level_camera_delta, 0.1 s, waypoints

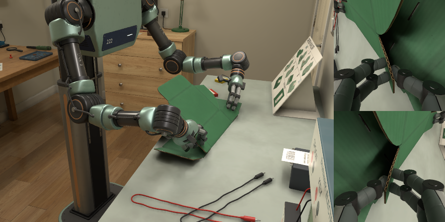R 108 558 997, 45 64 62, 66 -71 26, 0, tips 0 -7 144, 12 10 146, -12 5 145. L 267 559 1295, -26 64 -72, -14 71 69, 0, tips 0 7 143, 12 -11 146, -12 -5 145. Base. Camera 601, 0 41 91, 100 0 0

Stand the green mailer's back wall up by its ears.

R492510504473488476500t500523486i500477490m500483491 L494510504496511465501t500481489i500519491m500514492
